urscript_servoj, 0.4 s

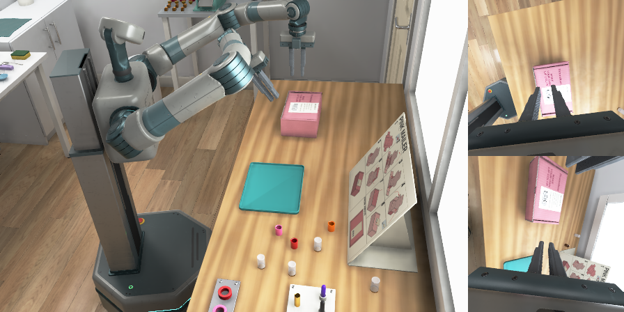R joints 124 13 -98 112 -92 92 23, 582 -12 210, 55 -17 -82, 78 -24 57, 13. L joints 109 24 -89 69 103 -104 -60, 702 172 200, 0 0 -100, 96 -29 0, 28. Torso joints 545. Base. Camera 409 -1538 1104, 0 80 -60, 100 -6 -8
servoj([2.1592, 0.2268, -1.7113, 1.9490, -1.6029, 1.6055, 0.4021]) # right
rq_move(229) # right
servoj([1.9014, 0.4251, -1.5520, 1.2109, 1.7998, -1.8174, -1.0509]) # left
rq_move(199) # left
set_torso([0.545])
set_base([0.000, 0.000, 0.0000])

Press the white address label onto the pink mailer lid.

servoj([1.9082, 0.4249, -1.5600, 1.2054, 1.8054, -1.8169, -1.0564]) # left
set_base([0.000, 0.000, 0.0005])
